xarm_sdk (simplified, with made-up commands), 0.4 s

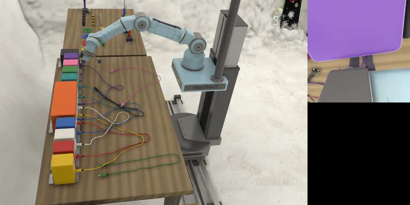R 821 -9 53, 43 0 -90, 0 -100 0, 11. Base. Camera 714 1769 1138, -17 -77 -62, -98 16 7
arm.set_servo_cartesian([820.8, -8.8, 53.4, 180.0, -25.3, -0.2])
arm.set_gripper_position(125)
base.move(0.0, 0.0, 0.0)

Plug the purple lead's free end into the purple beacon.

arm.set_servo_cartesian([819.0, -8.7, 53.6, 180.0, -25.0, -0.2])
arm.set_gripper_position(306)
base.move(-0.1, 0.0, 0.0)
